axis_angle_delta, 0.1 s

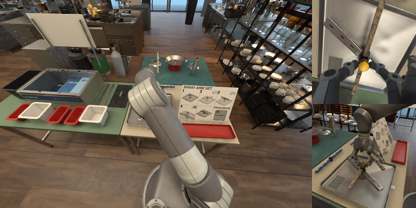R 556 392 111, 0 0 -100, -90 -44 0, 27, tips 0 -27 175, 30 120 161, 0 23 178, -30 120 161. Base. Camera 13 180 789, 60 19 -78, 30 -95 0

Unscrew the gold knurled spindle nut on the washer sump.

position: 0.0 -0.1 0.1; rotation: 0.00 0.00 1.00 17.5; gripper: 1.1; thumb: 0.0 1.4 -0.4; index: 0.0 -0.8 0.6; middle: 0.0 -1.8 -0.7; ring: 0.0 -0.8 0.6
